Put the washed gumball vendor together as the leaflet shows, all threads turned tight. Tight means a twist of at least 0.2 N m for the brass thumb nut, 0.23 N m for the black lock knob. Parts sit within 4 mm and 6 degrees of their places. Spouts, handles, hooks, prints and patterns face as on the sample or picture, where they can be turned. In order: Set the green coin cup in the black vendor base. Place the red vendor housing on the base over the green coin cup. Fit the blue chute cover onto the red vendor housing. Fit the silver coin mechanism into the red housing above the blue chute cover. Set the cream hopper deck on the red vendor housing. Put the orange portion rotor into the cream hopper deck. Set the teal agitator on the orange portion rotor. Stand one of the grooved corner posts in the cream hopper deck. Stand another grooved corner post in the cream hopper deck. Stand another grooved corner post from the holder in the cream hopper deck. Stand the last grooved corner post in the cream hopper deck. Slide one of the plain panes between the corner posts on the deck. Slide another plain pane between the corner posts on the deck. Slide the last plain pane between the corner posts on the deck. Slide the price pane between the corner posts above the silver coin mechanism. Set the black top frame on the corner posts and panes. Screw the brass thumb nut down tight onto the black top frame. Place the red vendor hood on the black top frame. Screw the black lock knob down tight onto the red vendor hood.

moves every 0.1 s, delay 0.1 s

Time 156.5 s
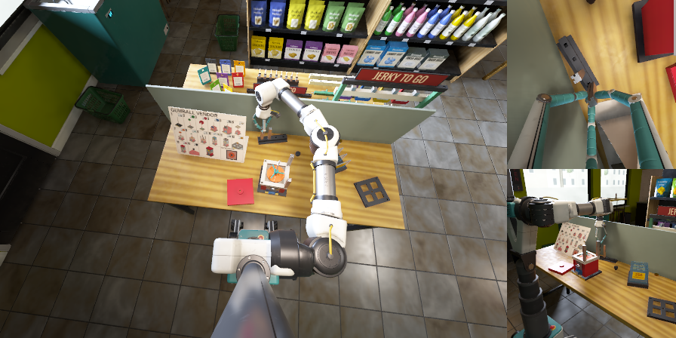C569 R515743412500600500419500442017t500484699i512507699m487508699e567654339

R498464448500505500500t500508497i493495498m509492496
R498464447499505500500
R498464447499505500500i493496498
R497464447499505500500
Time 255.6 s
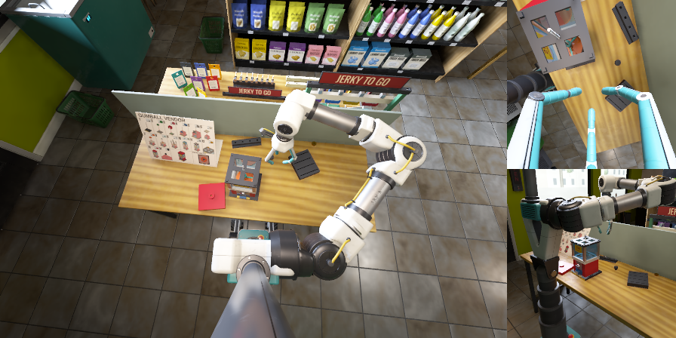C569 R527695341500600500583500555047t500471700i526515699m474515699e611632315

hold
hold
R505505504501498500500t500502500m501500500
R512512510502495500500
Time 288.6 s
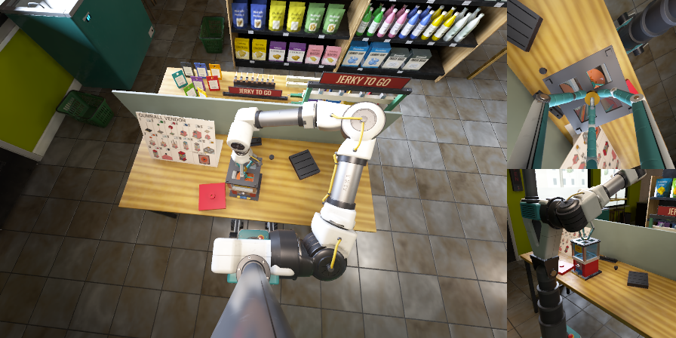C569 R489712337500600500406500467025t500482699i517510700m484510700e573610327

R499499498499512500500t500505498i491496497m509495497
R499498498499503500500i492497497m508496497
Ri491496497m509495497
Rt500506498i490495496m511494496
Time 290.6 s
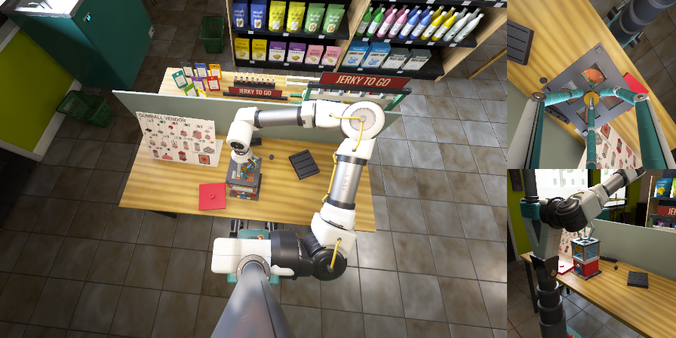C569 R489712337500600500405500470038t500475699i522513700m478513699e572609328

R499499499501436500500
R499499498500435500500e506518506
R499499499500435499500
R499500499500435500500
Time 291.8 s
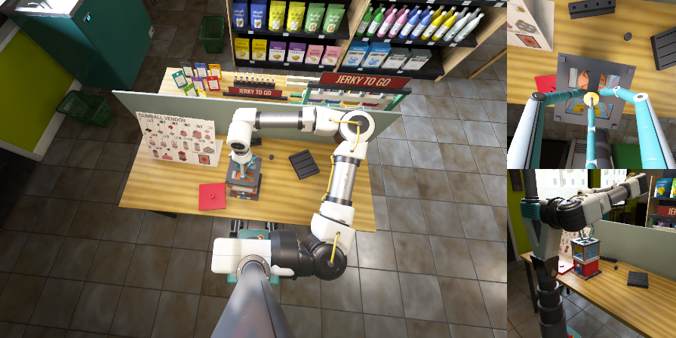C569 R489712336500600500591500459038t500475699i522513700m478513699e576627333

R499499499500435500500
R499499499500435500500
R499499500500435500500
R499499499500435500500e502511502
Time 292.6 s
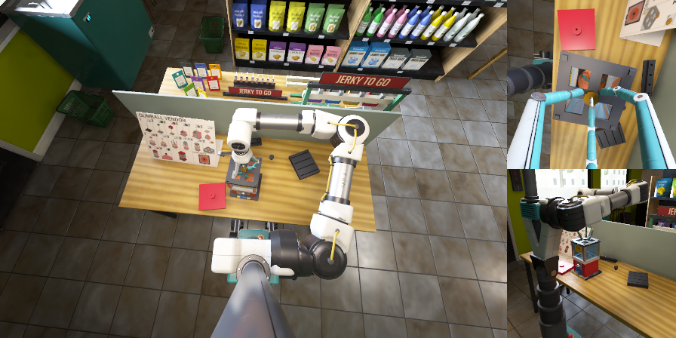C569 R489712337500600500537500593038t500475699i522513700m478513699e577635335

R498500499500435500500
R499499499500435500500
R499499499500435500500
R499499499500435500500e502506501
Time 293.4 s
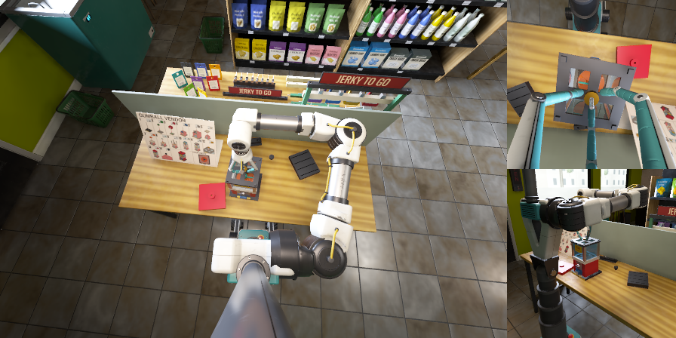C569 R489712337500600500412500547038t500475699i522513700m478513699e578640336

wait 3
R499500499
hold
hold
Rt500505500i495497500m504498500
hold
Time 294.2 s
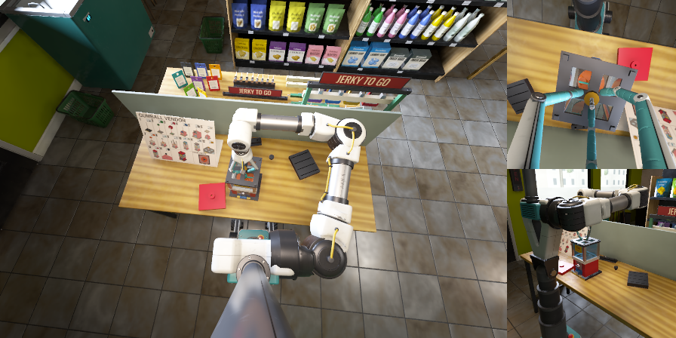C569 R489712337500600500411500545038t500475699i522513700m478513699e578641336

Rt500505500i495497500m504498500
Rt500505500i495497500m504498500
Ri499499499m504498500
Rt500499500m500499500
Rt500504498i493496497m505497498
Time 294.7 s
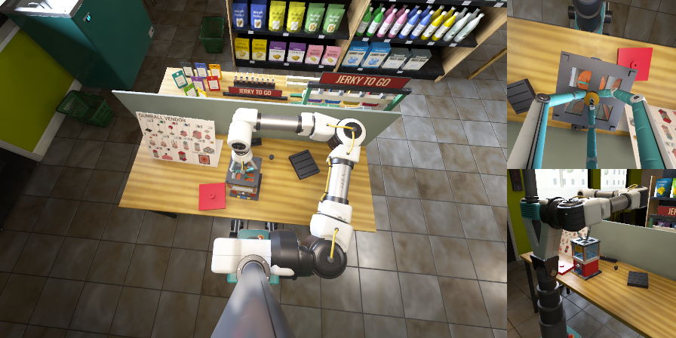C569 R489712337500600500411500545028t500481700i518511700m482510700e578641336

Rt500505498i491495498m506496498
R499499499501512499500
R499499499501533499500i493495498
R499499499500552500500
R499499499500562500500
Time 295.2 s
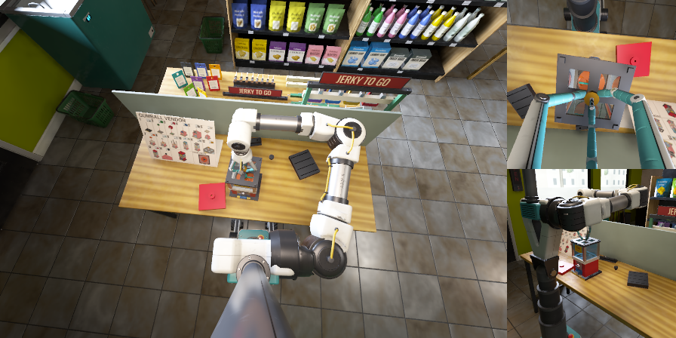C569 R489712337500600500419500558026t500481699i517510700m483510699e577640336

R499499499500565500500e501491498
R499499499500565500500
R499499499500565500500t500506499i491496498m505496498
R499499499500565500500t500507498i491496497m506495497
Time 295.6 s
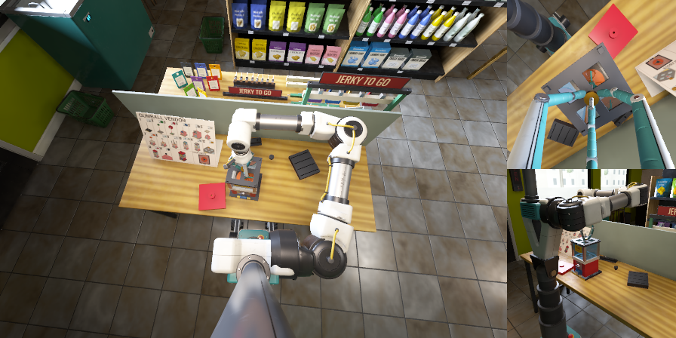C569 R489713337500600500474500596026t500481699i517509700m484510699e577637336

R499499499500565500500t500505499i492497498m504496498e501489497
R499499499501565500500t500506498i492496497m505496498
R499499499501565500500i492495497m507495498
R499499499500565500500t500505499i494496498m505497499
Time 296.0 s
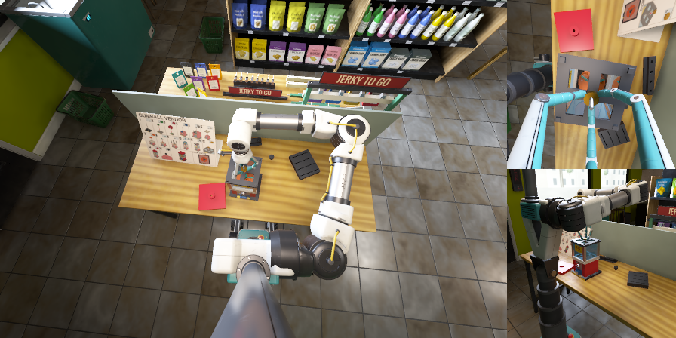C569 R489712336500600500560500580026t500481699i517510700m483510699e577633335

R499499499500565500500t500506498i493496498m506496498
R499499499500565500500t500505499i494496499m505496499
R499499499500565500500i494496498m506496498e501489497
R499499499500565500500t500506499i492495498
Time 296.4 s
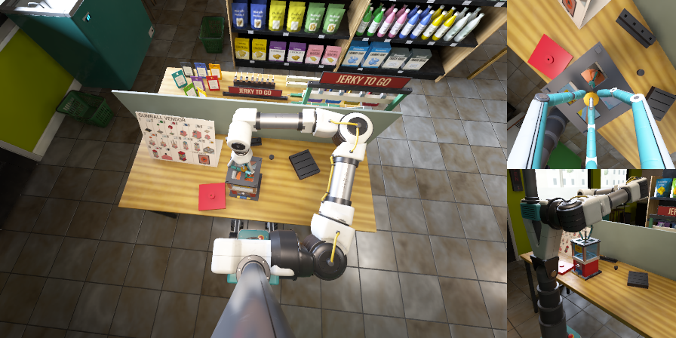C569 R489712336500600500599500512026t500481699i517510700m483510699e577630334

R499499499500565500500t500505499i494496498m505496498
R499499499500565500500t500506498i494496498m506496498e499487496
R499499499500565500500t500506498i492495498
R499499499500565499500t500505498i494496498m505496498
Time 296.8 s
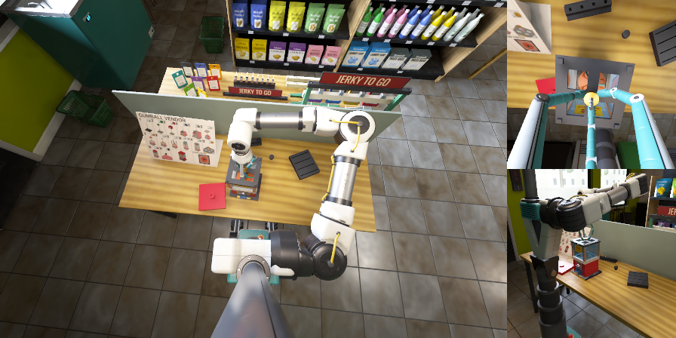C569 R489712337500600500577500436026t500481699i517510700m483510699e577626333

R499499499500565499500m506496498
R499499499500565500500t500506499i493495498m507495498e498485495
R499499499500565500500i494496498m506496498
R499498499500565500500t500505499
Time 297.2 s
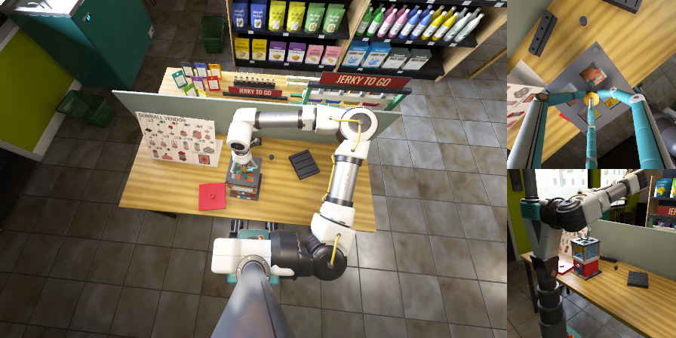C569 R489712336500600500507500400026t500481699i517510700m483510699e575621331

R499499499500565500500t500506498i493495497
R499499499500565500500t500507498i492494497m507494497e496482493
R499498499500565500500t500505499i494496498m505495498
R499498499500565500500i493495498m506495498
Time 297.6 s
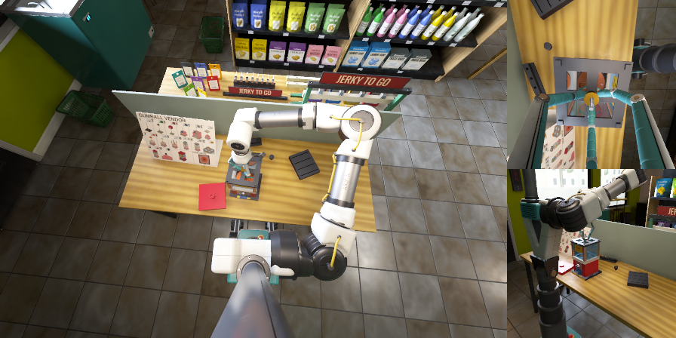C569 R489712336500600500433500426026t500481699i517510700m483510699e574615329

R499499499500553500500t500506498i492495497
R499499499500531500500t500507498i491494497m508494497
Rt500506498i492495498m506495498
Rt500505498i494496498m505496498
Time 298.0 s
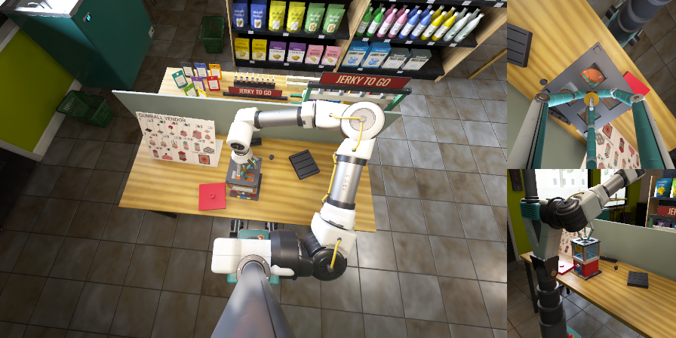C569 R489713337500600500402500480026t500481699i517510700m483510699e572609327

hold
Rt500505499
Rt500503500i497498499m502498499
Rt500500501i499500500m500500501
Rt500499500i501500500m499500500
Rt500498500i501501500m499501500
Rt500498499i502501500m498501499
Rt500497500i503501500m497501500
Rt500497500i504502500m497502500
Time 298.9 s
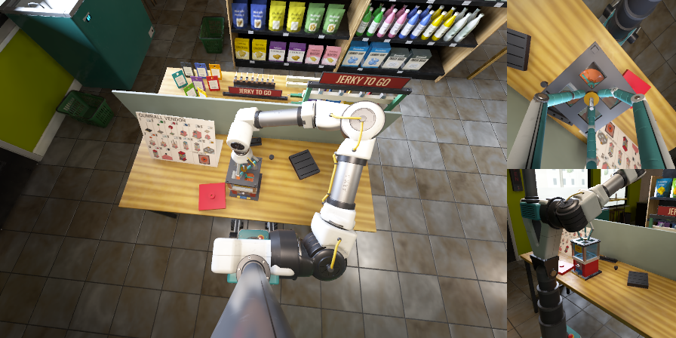C569 R489712337500600500401500485030t500479700i518511700m481511699e572609327

Rt500497500
hold
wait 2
Ri500500499
R499500499500489499500
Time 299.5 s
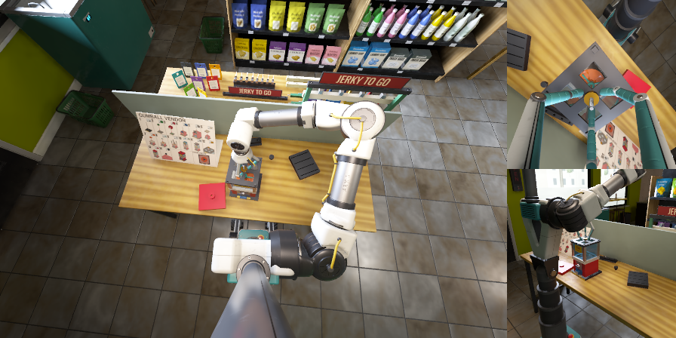C569 R489712337500600500401500485038t500475699i522513700m478513699e572609327

R499500499500467499500
R499500499500448500500
R499499499500438500500
R499499499500436500500
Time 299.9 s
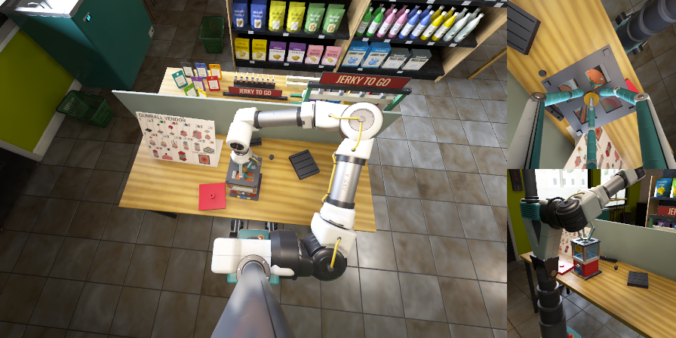C569 R489713337500600500412500453038t500475699i522513699m478513699e573612329

R499499499500435500500e506516505
R498499499500435500500
R499499499500435500500
R499499498500435500500
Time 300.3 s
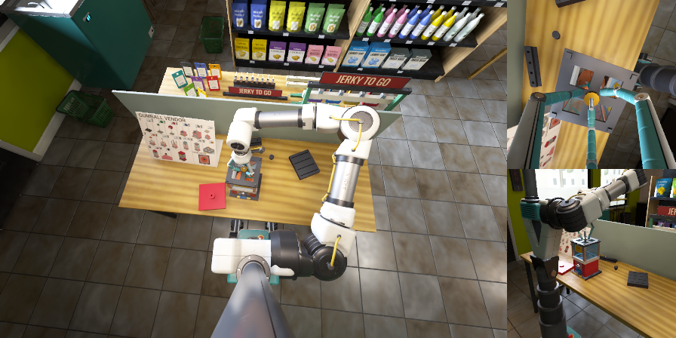C569 R489712337500600500463500407038t500475699i522513699m478513699e575618331

R499499499500435500500
R499499499500435500500e504514504
R499500499501435500500
R499500499500435500500
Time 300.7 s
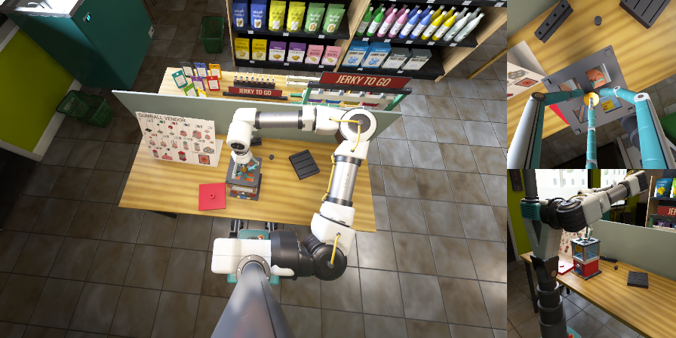C569 R489712336500600500542499409038t500475699i522513699m478513699e576624332

R499500498500435500500
R499499499500435500500e504512502
R499499499500435500500
R499499499500435500500
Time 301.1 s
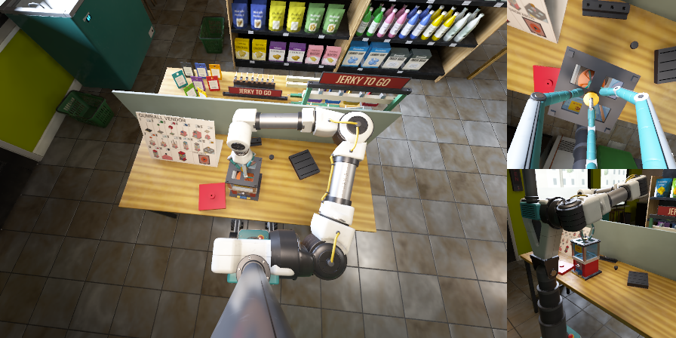C569 R489713337500600500595500468038t500475699i522513699m478513699e577629334

R499499499500435500500
R498499499500435500500e503511502
R499499499500435500500
R498499499500435500500
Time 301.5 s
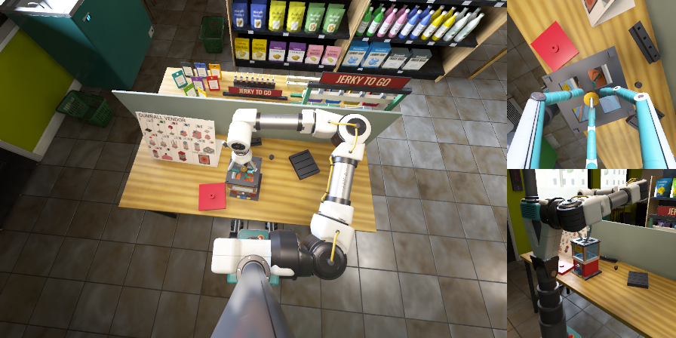C569 R489712336500600500589500546038t500475699i522513699m478513699e577633335

R499500499500435500500
R499499499500435500500e503509501
R499499499500435500500
R499499499500435500500
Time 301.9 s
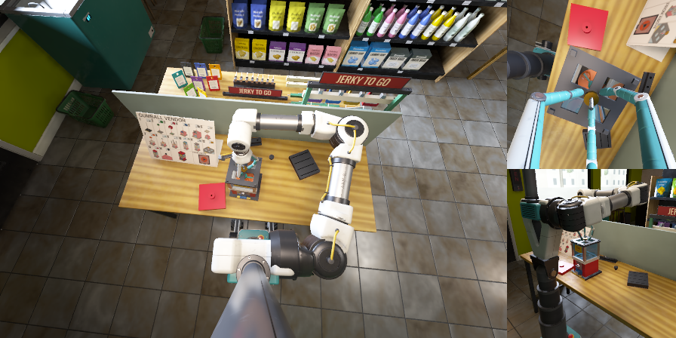C569 R489713336500600500518500598038t500475699i522513699m478513699e577637335

R499499499500435500500
R499499499500435499500e500506501
R499499498500435499500
R498499499500447500500
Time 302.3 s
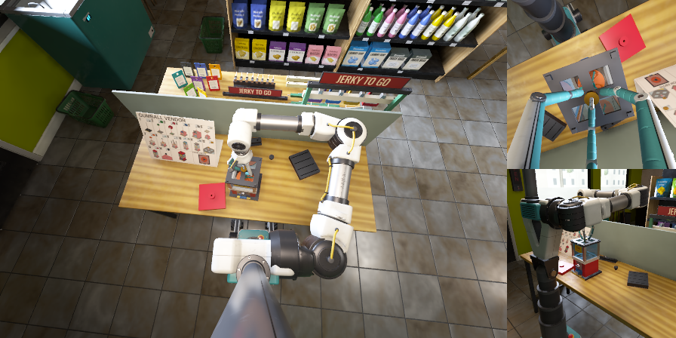C569 R489713336500600500441500581038t500475699i522513699m478513699e577640336

R499499499500469500500
hold
hold
hold
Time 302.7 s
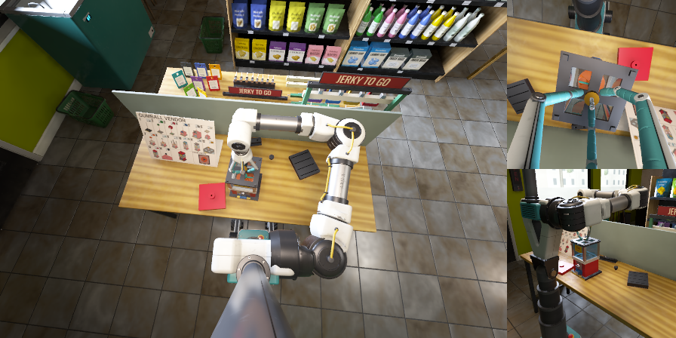C569 R489712337500600500410500545038t500475699i522513699m478513699e577641336

Rt500502500i498499500m502498500
Rt500504500i496498500m504497500
Rt500504500
Rt500504500i496498500m504498500
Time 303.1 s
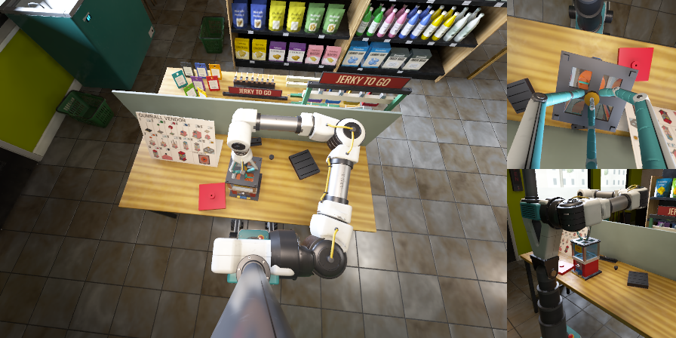C569 R489712337500600500410500545032t500478699i520511699m481511699e577641336

Rt500504500i496498500m504498500
Rt500504500i500500501m504498500
Rt500501499i498499499m502499499
Rt500505498i492496497m508496497
R498500499500503500500t500504498i493496497m506496497
R498500499500521500500t500504499i494497498
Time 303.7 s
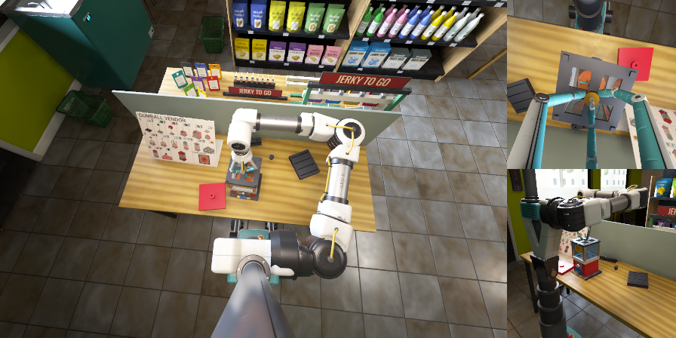C569 R489712337500600500410500545027t500481699i518510699m483510699e577641336

R499499499500541500500m506497498
R499499499501555500500e502493498
R499499499501559500500
R499499499500560500500
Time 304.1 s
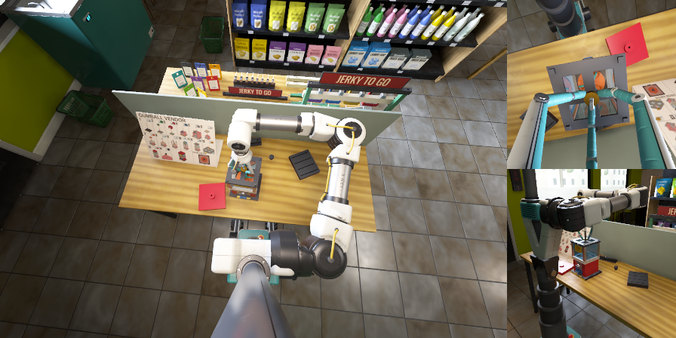C569 R489712336500600500443500582026t500481699i518510699m484510699e577640336

R499499499500560500500e502492498
R499499499500561500500
R499499499500561500500i493498498m506496498
R499499499500561500500t500505499
